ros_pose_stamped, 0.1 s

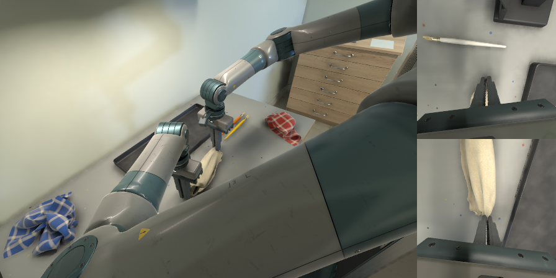R 552 60 795, 1 -4 -100, 100 3 1, 4. L 506 304 794, 0 1 -100, 97 24 0, 6. Base. Camera 194 531 1378, 48 -56 -67, -79 -61 -5
right_pose: {position: {x: 0.5519, y: 0.0604, z: 0.7952}, orientation: {x: 0.696, y: 0.718, z: -0.010, w: 0.016}}
right_gripper: {position: 0.0040}
left_pose: {position: {x: 0.5059, y: 0.3040, z: 0.7944}, orientation: {x: -0.615, y: -0.788, z: -0.003, w: 0.001}}
left_gripper: {position: 0.0061}
base: {forward: 0.0000, left: 0.0000, turn_left: 0.000}

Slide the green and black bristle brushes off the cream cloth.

right_pose: {position: {x: 0.5519, y: 0.0595, z: 0.7961}, orientation: {x: 0.696, y: 0.718, z: -0.010, w: 0.016}}
right_gripper: {position: 0.0025}
left_pose: {position: {x: 0.5059, y: 0.3040, z: 0.7945}, orientation: {x: -0.615, y: -0.789, z: -0.002, w: 0.001}}
left_gripper: {position: 0.0074}
base: {forward: 0.0000, left: -0.0002, turn_left: -0.001}
